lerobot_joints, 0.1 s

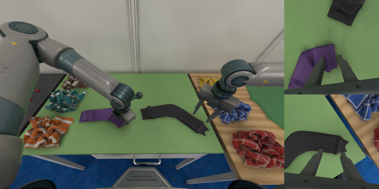R joints 111 63 -115 139 -88 79 -62, 406 -300 907, 0 0 -100, -70 -72 0, 56. L joints 102 21 -117 136 76 -78 71, 420 107 837, 16 14 -98, -70 -68 -21, 42. Torso joints 648. Base. Head 0 48. Camera 134 -2 1371, 67 0 -75, 0 -100 0
{"right_j1.pos": 111.1, "right_j2.pos": 63.1, "right_j3.pos": -114.6, "right_j4.pos": 139.4, "right_j5.pos": -88.3, "right_j6.pos": 79.2, "right_j7.pos": -61.5, "right_grip.pos": 44, "left_j1.pos": 101.6, "left_j2.pos": 20.5, "left_j3.pos": -117.1, "left_j4.pos": 136.3, "left_j5.pos": 75.7, "left_j6.pos": -77.8, "left_j7.pos": 71.0, "left_grip.pos": 33, "t1.pos": 647.8, "forward.pos": 0.0, "left.pos": 0.0, "turn_left.pos": 0.0, "pan.pos": 0.1, "tilt.pos": 48.0}

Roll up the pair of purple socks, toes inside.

{"right_j1.pos": 111.1, "right_j2.pos": 63.0, "right_j3.pos": -114.6, "right_j4.pos": 139.4, "right_j5.pos": -88.3, "right_j6.pos": 79.2, "right_j7.pos": -61.5, "right_grip.pos": 44, "left_j1.pos": 100.6, "left_j2.pos": 20.3, "left_j3.pos": -117.9, "left_j4.pos": 136.4, "left_j5.pos": 73.8, "left_j6.pos": -78.0, "left_j7.pos": 71.7, "left_grip.pos": 33, "t1.pos": 647.8, "forward.pos": 0.0, "left.pos": 0.0, "turn_left.pos": 0.0, "pan.pos": 0.1, "tilt.pos": 48.0}
